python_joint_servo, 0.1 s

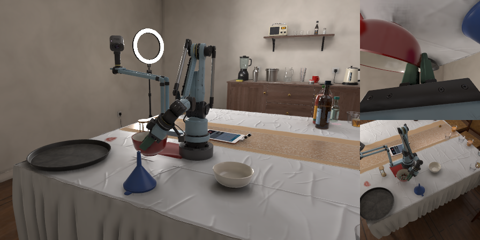R joints -8 -4 144 -42 91 68, 242 -113 100, 7 -67 -74, 88 39 -27, 10. Camera 1006 454 427, -86 -46 -23, -47 88 0
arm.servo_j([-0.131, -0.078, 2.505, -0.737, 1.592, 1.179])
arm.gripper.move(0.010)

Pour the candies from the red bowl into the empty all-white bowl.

arm.servo_j([-0.363, -0.154, 2.380, -0.728, 1.712, 1.307])
arm.gripper.move(0.000)
